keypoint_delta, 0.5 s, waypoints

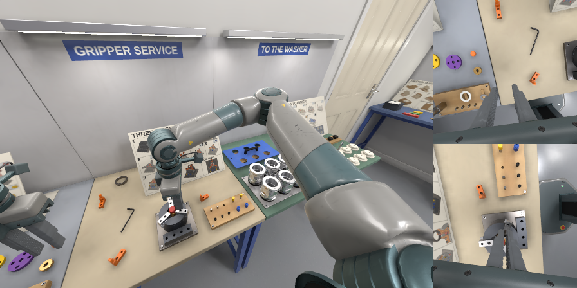R -130 469 304, 1 100 1, 17 1 -99, 7. L -433 428 159, 0 100 1, 93 0 36, 34. Base. Camera 588, 0 57 82, 100 0 0

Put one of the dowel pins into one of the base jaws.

R497505498501500494498500507 L501500500 B500500500
